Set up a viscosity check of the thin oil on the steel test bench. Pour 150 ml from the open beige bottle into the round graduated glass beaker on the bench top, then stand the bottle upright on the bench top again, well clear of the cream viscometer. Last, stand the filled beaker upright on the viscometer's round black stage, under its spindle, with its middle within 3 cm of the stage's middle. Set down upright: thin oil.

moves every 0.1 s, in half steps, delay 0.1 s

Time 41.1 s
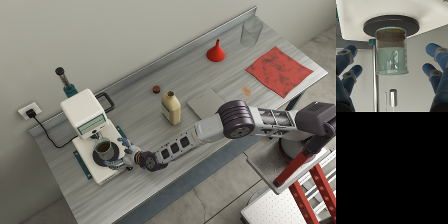C559 R435811383421550537458500409108t519438647i518561647m482562647r482438647e554718374

R560474473
R543480479
R529486487
R515494495
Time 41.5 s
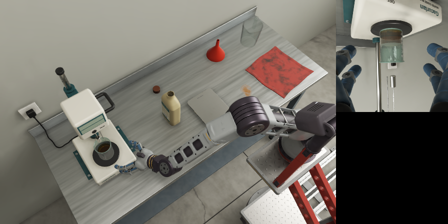C559 R448805377421550537458500409110t519437646i518563647m482563647r482437647e563707370

hold
hold
hold
hold
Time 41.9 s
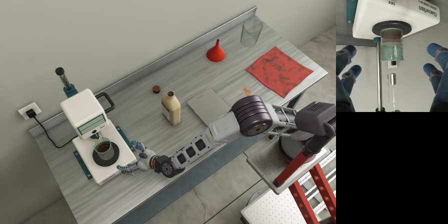C559 R449805376422550537457500410110t519437646i518563647m482563647r482437647e563706370

hold
hold
R498500499
hold
